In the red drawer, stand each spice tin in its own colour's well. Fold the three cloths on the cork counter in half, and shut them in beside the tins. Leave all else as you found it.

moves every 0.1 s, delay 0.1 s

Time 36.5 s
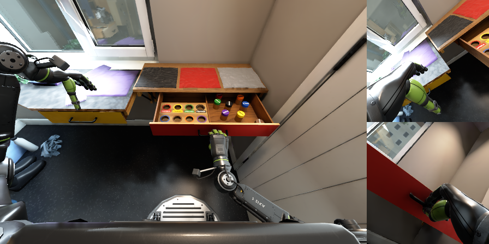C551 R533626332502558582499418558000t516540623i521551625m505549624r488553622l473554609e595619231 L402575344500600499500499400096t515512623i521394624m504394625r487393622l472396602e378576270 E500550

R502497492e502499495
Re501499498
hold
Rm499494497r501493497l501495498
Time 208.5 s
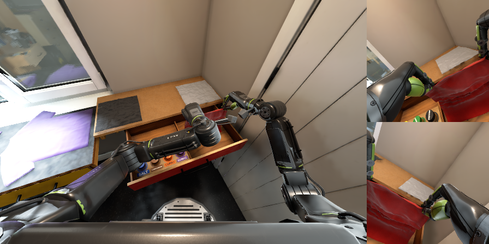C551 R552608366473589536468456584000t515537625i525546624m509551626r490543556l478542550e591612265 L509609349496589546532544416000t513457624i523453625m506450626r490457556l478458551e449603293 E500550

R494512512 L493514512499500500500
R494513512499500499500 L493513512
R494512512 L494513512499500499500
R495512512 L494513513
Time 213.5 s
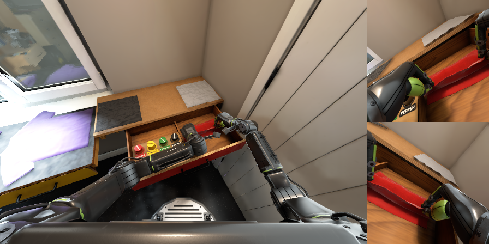C551 R550649367478595523466470589000t515537625i525546624m509551626r490543556l478542550e585617262 L508650351501595532534529411000t513457624i523453625m506450626r490457556l478458551e445614282 E500550

hold
R500500498 L500501498e499498502
R501502496e498502496 L500502496501500500500
R502503494501500501500 L501503494501500501500
R501505493 L502505493501500501500
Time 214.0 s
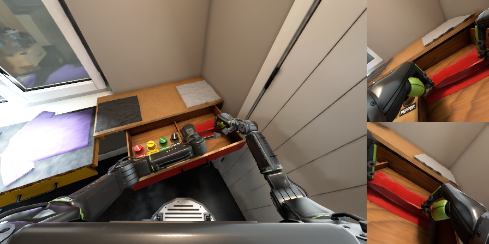C551 R551650367478595524466470589000t515537625i525546624m509551626r490543556l478542550e585618260 L508651350501595532534530411000t513457624i523453625m506450626r490457556l478458551e445614282 E500550

R502506492502500500500 L502506493502500500500
R502506493502500500500 L502507493502500500500
R502507494502500501500 L501507493502500501500
R502506495 L501507494
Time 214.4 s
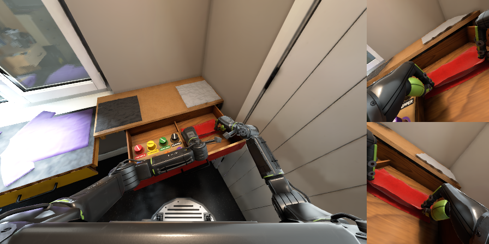C551 R552653364477594526466467588000t515537625i524546624m509551626r490543556l478542550e586619257 L509654347500594535534533412000t513457624i523453625m506450626r490457556l478458551e446615280 E500550

R501506495501500500500 L501506496501500500500
R500504497501500500500 L500504497501500500500
hold
hold
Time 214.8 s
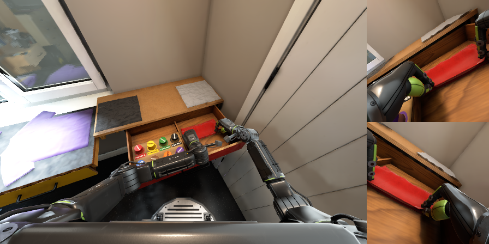C551 R552655363476593527467466588000t515537625i524546624m509551626r490543556l478542550e586620255 L510656346499593536534534412000t513457624i523453625m506450626r490457556l478458551e447616279 E500550

R499499499
hold
Rt502524491m497489494 Lt504480492m499510494
Rt501513495i499502500m498498497r500499502l500499501 Lt503491496i500499500m500500497r500501502l500501501
R500499499t500491499i501519503m498515500r500499504l501499503 L500499499t502514501i502480503m500482500r500501503l500501503
Rt500476500i501529502m500527500r500497507l501498507 Lt501531501i501467501m500470501r500502508l501503506
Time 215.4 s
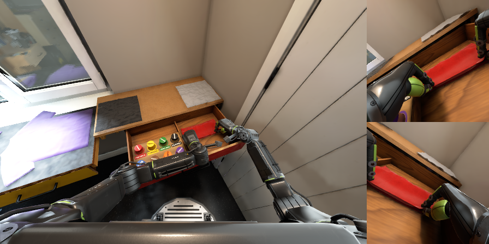C551 R552656363476593527466466588000t515538624i525551626m508555625r490542558l478541552e586620255 L509656346499593536534534412000t514458624i524448626m507444625r490458558l478459552e447616279 E500550

Rt500472500i500531499m499528500r500498508l500499505 Lt502533500m500476500r500502507l501502507
Rt500481499i499519498r500499505 Lt500521499i499481498m500484499
Rt500493499i499510499r500500502l500500502 Lt500507499i499493499m500494499r500500502
Ri499503500m499502500r500500501 L499499499r500500502
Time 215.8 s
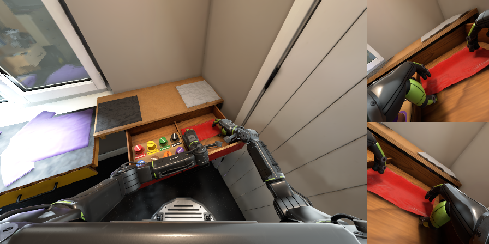C551 R552656363476593527466466588055t515512624i524581625m507582625r490540565l478540557e586620255 L510656346499593536534534412056t515489624i524418625m507418625r490460565l479461559e447616279 E500550

hold
Rl500500501
R499498499
R499498498 L499498499
R500498498 L500498498
R500497498l501499501 L500497498
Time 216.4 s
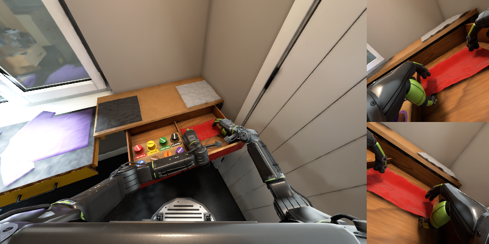C551 R552655362476593527466466588056t515511624i524582625m506583625r490540566l478540559e586620254 L510656346499593536534534412056t515489624i524418625m507417625r490460566l479461559e447616279 E500550

R500496498 L500496498
R500495498 L499495498
R500493498 L499493498
R499489499501500500500 L500490499501500500500
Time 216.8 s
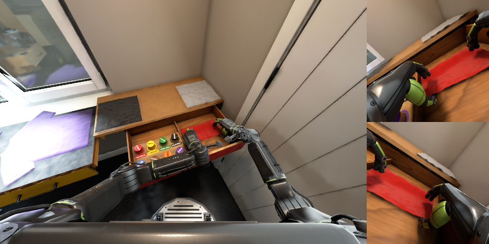C551 R553654362476593527466466588056t515511624i524582625m506583625r490540566l479539560e587619254 L510655345499593536534534412056t515489624i524418625m507417625r490460566l479461559e447616279 E500550

R499486499502500501500 L500486499502500501500
R499480500502500501500 L499480500503500501500
R499475501502500501500 L498475501503500501500e498495508
R498469502504500501500 L497470502503500501500e498493510
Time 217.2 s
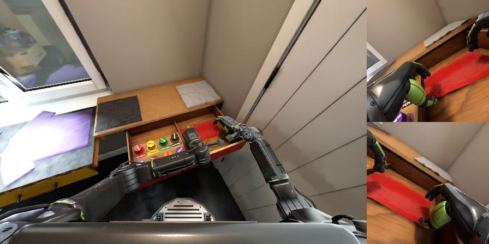C551 R552646362475592530467463587056t515511624i524582625m506583625r490540566l479539560e588619254 L510647346498592539533538414056t515489624i524418625m507417625r490460566l479461559e446615281 E500550

R498466502504500501500 L498467502504500501500e499492510
R498463504505500502500 L498464503505500502500
R498464505506500503500 L497464504506500503500
R497466504507500503500 L497466504507500502500
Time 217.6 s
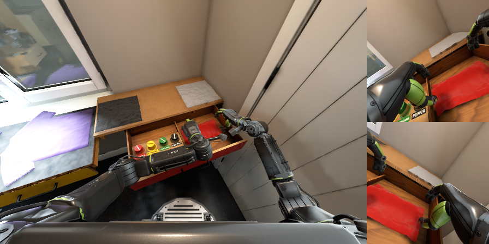C551 R552631364473589537468456584056t515511624i524582625m506583625r490540566l479539560e589618256 L509632348495589546532545416056t515489624i524418625m507417625r490460566l479461559e446612285 E500550

R497470503506500502500 L497471503506500502500
R498482502504500501500 L498483502504500501500
L499494500
hold
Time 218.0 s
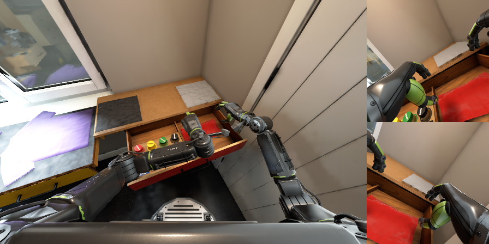C551 R551623366471586542469450581056t515511624i524582625m506583625r490540566l479539560e590617257 L508624349494586551531550419056t515489624i524418625m507417625r490460566l479461559e446610287 E500550

L499499499
hold
R499501499498500499500 L499502500498500499500
R498505500495500498500 L499505501495500498500
R497508502492500496500 L499509502492500497500e500499501
R495511503490500495500 L498512503490500496500e500499501
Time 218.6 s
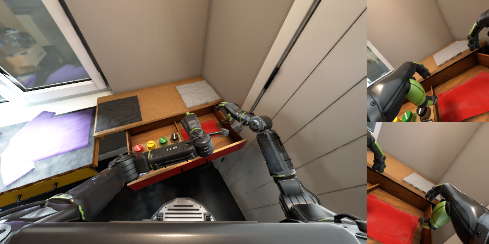C551 R551625366473588538468455583056t515511624i524582625m506583625r490540566l479539560e589616259 L508626349496588547532545417056t515489624i524418625m507417625r490460566l479461559e446610287 E500550

R495514503488500495500 L497515504488500496500
R495515504487500494500 L498516504487500495500
R496515504487500494500 L498517504487500495500
R496516504487500494500 L498517505487500495500
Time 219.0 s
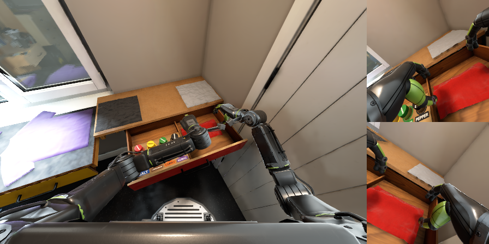C551 R550632367480596521465473590056t515511624i524582625m506583625r490540566l479539560e587614267 L508634350502596530535527410056t515489624i524418625m507417625r490460566l479461559e446611286 E500550

R495518505487500494500 L497518505487500495500
R495518506487500494500 L497518506487500495500
R495519506487500494500 L497519506487501495500
R496519506488500494500 L497519506488500495500
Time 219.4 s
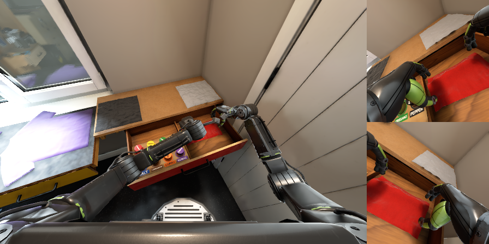C551 R548641369488599501464495593056t515511624i524582625m506583625r490540566l479539560e583610277 L507642352509599510536506407056t515489624i524418625m507417625r490460566l479461559e447611286 E500550

R496520506489500495500 L496520507490500496500e501497504
R496520507491500496500 L497520507492500497500
R496520506492500496500 L497520506494500497500
R497518504494500497500 L498518503495500498500
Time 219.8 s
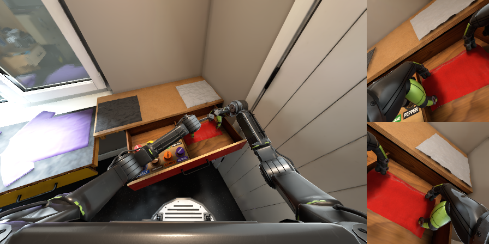C551 R548650371495599485464512593056t515511624i524582625m506583625r490540566l479539560e577606284 L507651355515599495536490407056t515489624i524418625m507417625r490460566l479461559e448610287 E500550

R499515502497500498500 L498515501497500499500
R499511500 L499510500
R499505499 L499505499
L499501499
